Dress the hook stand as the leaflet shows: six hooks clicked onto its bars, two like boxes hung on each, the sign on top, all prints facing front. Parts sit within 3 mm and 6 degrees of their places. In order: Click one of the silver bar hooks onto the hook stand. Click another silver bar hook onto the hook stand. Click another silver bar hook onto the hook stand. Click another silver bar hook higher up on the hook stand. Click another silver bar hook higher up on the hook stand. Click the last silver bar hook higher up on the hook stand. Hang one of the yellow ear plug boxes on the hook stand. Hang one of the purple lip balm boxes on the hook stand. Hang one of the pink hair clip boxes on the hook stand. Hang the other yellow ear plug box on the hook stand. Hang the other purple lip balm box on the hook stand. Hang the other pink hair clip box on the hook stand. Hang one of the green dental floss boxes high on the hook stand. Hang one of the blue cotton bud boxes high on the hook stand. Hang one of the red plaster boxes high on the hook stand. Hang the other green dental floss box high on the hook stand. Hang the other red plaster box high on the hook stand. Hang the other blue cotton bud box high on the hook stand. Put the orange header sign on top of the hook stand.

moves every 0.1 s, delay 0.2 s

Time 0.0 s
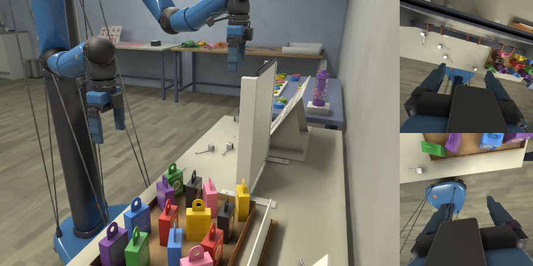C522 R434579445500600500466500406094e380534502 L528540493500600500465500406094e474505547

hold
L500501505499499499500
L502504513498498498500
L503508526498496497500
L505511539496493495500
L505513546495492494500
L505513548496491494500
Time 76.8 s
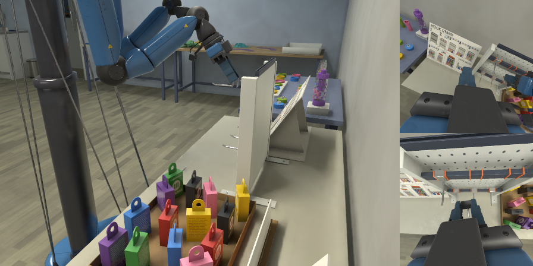C522 R530546496554583483471499404024e437537477 L521523557583554484486493401000e409538579

R520497486500504499500
R516503491
R510504495500501500500
R505502498
hold
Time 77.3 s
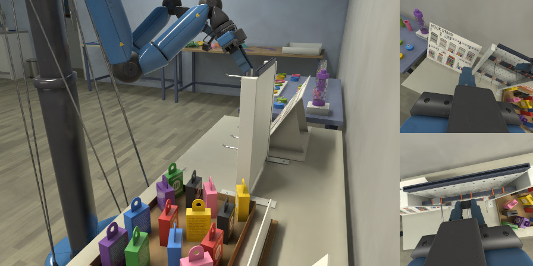C522 R539542488553582477460500408024e445536478 L521523557583554484486493401000e409538579

hold
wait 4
R501500500
R503500499500499500500
R505500498
R505500498500499500500
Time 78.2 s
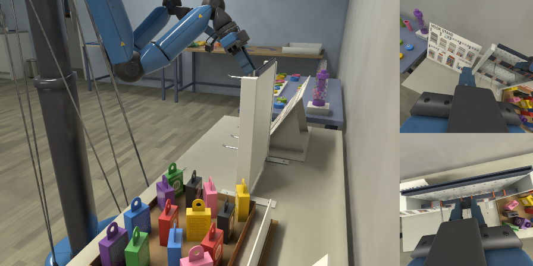C522 R540542488552582477460500408024e445536478 L521523557583554484486493401000e409538579

R505500499
R505501499
R505501498
R503501498
R501502499
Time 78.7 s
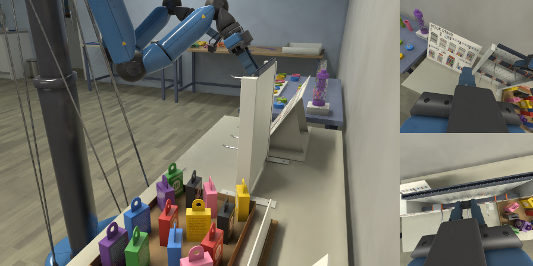C522 R543543487553582478461500408024e447535478 L521523557583554484486493401000e409538579

R499502499
R499501498
R499501499
R500502500
R500503500
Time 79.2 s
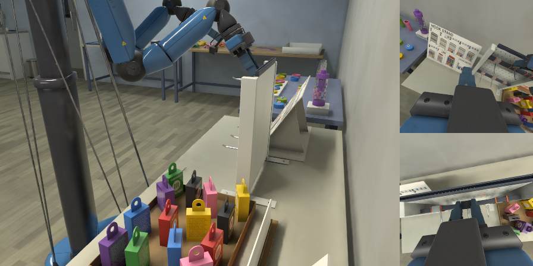C522 R543544486553582478461500408024e447535478 L521523557583554484486493401000e409538579

R501504500
R500505501
R500505501
hold
hold
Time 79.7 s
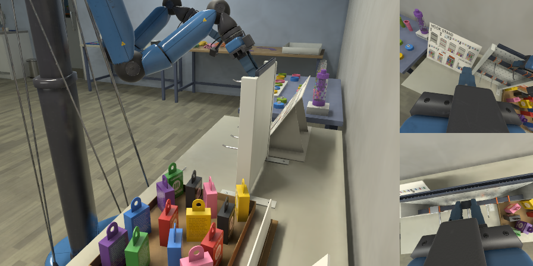C522 R544546487553582478461500408024e446535478 L521523557583554484486493401000e409538579

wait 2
R500501500500500500510
R500502500500500500508
R501499499
R502496498500501500492
R505496497
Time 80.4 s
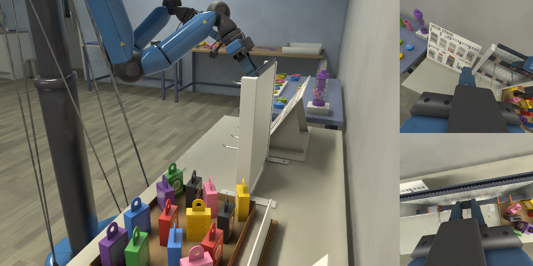C522 R544547486553582478461500408034e446535477 L521523557583554484486493401000e409538579

R507497497
R505499498
R501500499
hold
R499499500500500499485
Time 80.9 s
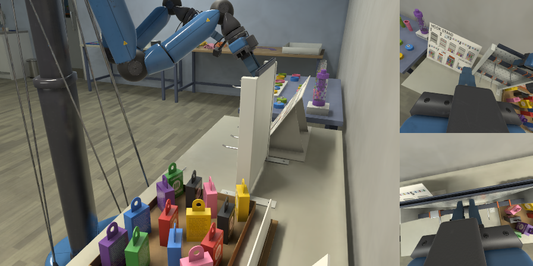C522 R546546485552582477460500408016e448535478 L521523557583554484486493401000e409538579

hold
hold
hold
hold
hold
